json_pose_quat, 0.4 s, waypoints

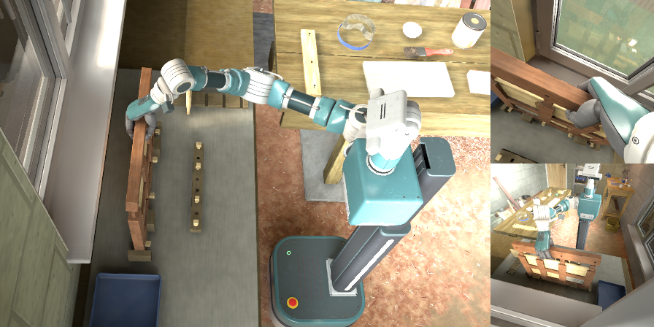R 704 -124 334, -2 31 -95, 100 -2 -3, 5, tips 15 37 122, 21 61 125, 4 53 123, -12 55 120, -28 77 110. Base. Camera 559 686 1615, -10 -49 -86, -99 3 10
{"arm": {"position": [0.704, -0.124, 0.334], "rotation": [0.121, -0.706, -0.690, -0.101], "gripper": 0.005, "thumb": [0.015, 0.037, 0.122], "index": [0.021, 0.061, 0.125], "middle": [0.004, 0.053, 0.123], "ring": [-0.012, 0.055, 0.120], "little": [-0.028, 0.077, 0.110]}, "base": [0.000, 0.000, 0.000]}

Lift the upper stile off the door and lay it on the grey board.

{"arm": {"position": [0.703, -0.124, 0.338], "rotation": [0.130, -0.711, -0.687, -0.069], "gripper": 0.000, "thumb": [0.018, 0.059, 0.113], "index": [0.020, 0.045, 0.119], "middle": [0.004, 0.052, 0.122], "ring": [-0.012, 0.054, 0.120]}}
